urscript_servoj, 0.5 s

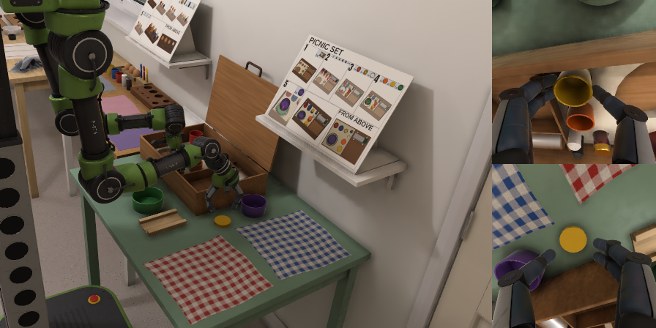R joints -6 -1 99 -18 -62 -151, 521 -210 71, 0 0 -100, -94 34 0, 56, tips 0 -36 145, 12 36 147, -12 36 147. L joints -21 5 91 -35 -94 -82, 504 116 59, 9 -13 -99, 21 97 -10, 49, tips 0 33 145, 12 -33 147, -12 -32 146. Torso joints 678. Base. Camera -219 -1369 1027, 50 71 -49, 84 -53 9
servoj([-0.0968, -0.0176, 1.7312, -0.3216, -1.0878, -2.6409]) # right
rq_move(142) # right
set_thumb([0.000, -0.036, 0.145]) # right
set_index([0.012, 0.036, 0.147]) # right
set_middle([-0.012, 0.036, 0.147]) # right
servoj([-0.3592, 0.0836, 1.5909, -0.6058, -1.6461, -1.4374]) # left
rq_move(157) # left
set_thumb([0.000, 0.033, 0.145]) # left
set_index([0.012, -0.033, 0.147]) # left
set_middle([-0.012, -0.032, 0.146]) # left
set_torso([0.678])
set_base([0.000, 0.000, 0.0000])

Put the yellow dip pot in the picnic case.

set_thumb([0.000, -0.037, 0.145]) # right
set_index([0.012, 0.037, 0.147]) # right
set_middle([-0.012, 0.037, 0.147]) # right
servoj([-0.3586, 0.0827, 1.5810, -0.6054, -1.6367, -1.4318]) # left
rq_move(186) # left
set_thumb([0.000, 0.022, 0.143]) # left
set_index([0.012, -0.024, 0.144]) # left
set_middle([-0.012, -0.024, 0.145]) # left
set_base([0.000, 0.000, 0.0001])
